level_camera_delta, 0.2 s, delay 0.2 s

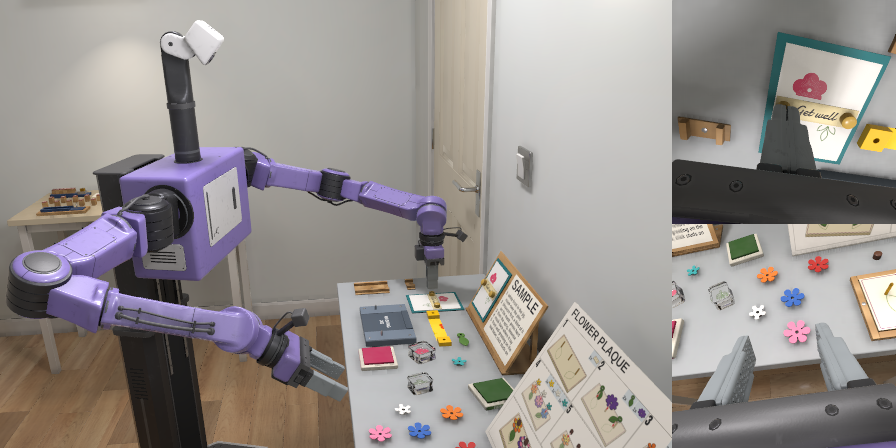R -29 628 951, 82 57 6, 7 0 -100, 60. L 235 707 1531, 1 100 0, 5 0 -100, 0. Base. Camera 750, -2 32 95, 100 5 0

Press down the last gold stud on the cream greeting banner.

R500501500 L479471493501500468570 B500500500
